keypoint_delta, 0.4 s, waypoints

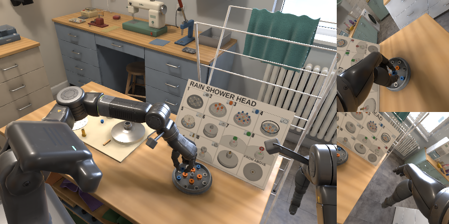R 330 494 372, 0 100 0, 55 0 84, 96, tips 15 -12 123, 21 106 124, 4 106 125, -13 107 122, -28 104 102. L 74 675 594, -1 100 1, -94 -1 34, 4, tips 15 -32 124, 16 -59 125, 7 -44 69, -10 -41 61, -21 -40 56. Base. Camera 748, 2 58 81, 100 -3 0

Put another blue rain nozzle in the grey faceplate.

R500500500 L513528472506500502494500498t500497499i501503499m500500500r500500500l500500500 B500500500
